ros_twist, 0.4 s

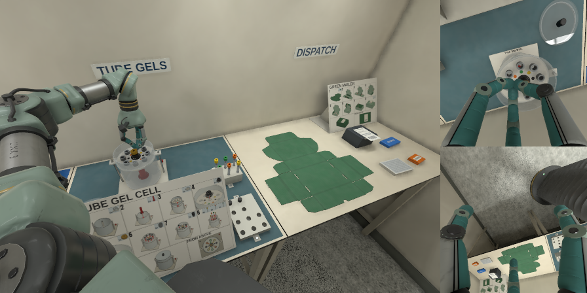R 300 -452 1351, 1 -1 -100, 0 100 -1, 142, tips 0 -82 147, 71 41 147, -71 41 147. L 374 627 1091, -15 -2 -99, -91 38 13, 0, tips 0 8 146, 8 -3 145, -5 -4 146. Base. Head 33 40. Camera 85 55 1550, 65 41 -64, 54 -84 1

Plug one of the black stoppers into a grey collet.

right_twist: {linear: {x: 0.016, y: -0.017, z: -0.009}, angular: {x: 0.01, y: 0.01, z: 0.00}}
right_gripper: {position: 0.142}
right_thumb: {thumb_x: 0.000, thumb_y: 0.000, thumb_z: 0.000}
right_index: {index_x: 0.000, index_y: 0.000, index_z: 0.000}
right_middle: {middle_x: 0.000, middle_y: 0.000, middle_z: 0.000}
left_twist: {linear: {x: 0.013, y: -0.014, z: 0.004}, angular: {x: 0.01, y: 0.02, z: 0.00}}
left_gripper: {position: 0.000}
left_thumb: {thumb_x: 0.000, thumb_y: 0.000, thumb_z: 0.000}
left_index: {index_x: 0.000, index_y: 0.000, index_z: 0.000}
left_middle: {middle_x: 0.000, middle_y: 0.000, middle_z: 0.000}
cmd_vel: {linear: {x: 0.005, y: -0.004}, angular: {z: -0.002}}
head: {pan: 0.00, tilt: 0.00}
